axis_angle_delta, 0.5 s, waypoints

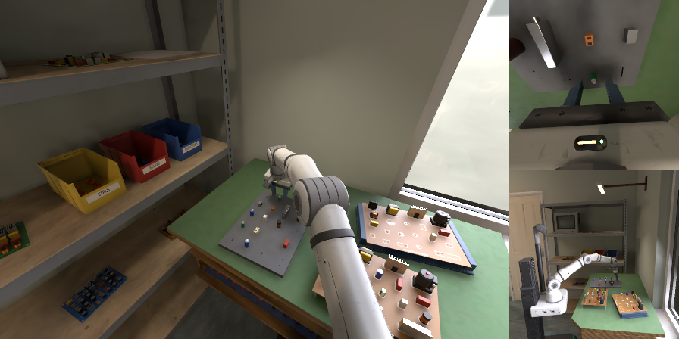R 759 295 50, 20 -4 -98, 21 98 0, 43. Base. Camera 9 177 659, 81 25 -54, 30 -96 0

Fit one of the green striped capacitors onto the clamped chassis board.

position: 0.0 -0.1 -1.8; gripper: 2.9
base: 0.0 0.0 0.0
